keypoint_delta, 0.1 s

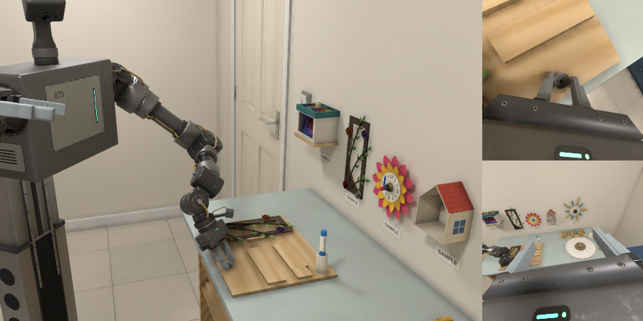R -309 165 719, 96 19 21, 24 -15 -96, 110. L -37 740 1187, 49 84 -22, -41 0 -91, 32. Base. Camera 770, 0 33 94, 100 0 0

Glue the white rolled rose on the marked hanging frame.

R500500500 L500500500502500505498500497
